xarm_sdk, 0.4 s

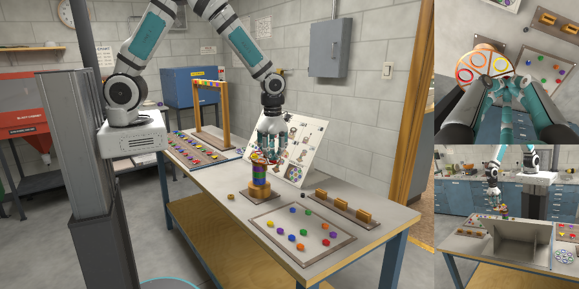R 521 -110 190, 1 0 -100, -39 -92 -1, 6, tips 0 -12 145, 12 -4 145, 8 9 145, -5 9 145, -10 -4 145. Base. Camera 121 -896 535, 23 92 -32, 96 -26 -6
arm.set_servo_cartesian([520.6, -110.1, 189.7, -179.7, -0.4, -23.3])
arm.set_gripper_position(35)
arm.move_thumb(0.0, -11.6, 145.4)
arm.move_index(11.8, -4.3, 145.3)
arm.move_middle(7.6, 8.6, 145.4)
arm.move_ring(-5.3, 9.2, 145.4)
arm.move_little(-10.3, -3.5, 144.6)
base.move(0.0, 0.0, 0.0)

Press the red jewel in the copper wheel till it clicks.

arm.set_servo_cartesian([517.3, -109.5, 176.9, -179.9, 0.1, -23.3])
arm.set_gripper_position(0)
arm.move_thumb(0.0, -8.4, 143.8)
arm.move_index(4.5, -1.1, 142.4)
arm.move_middle(3.4, 4.0, 142.4)
arm.move_ring(-1.7, 2.8, 141.8)
arm.move_little(-4.2, -0.9, 142.2)
base.move(0.0, -0.1, 0.0)
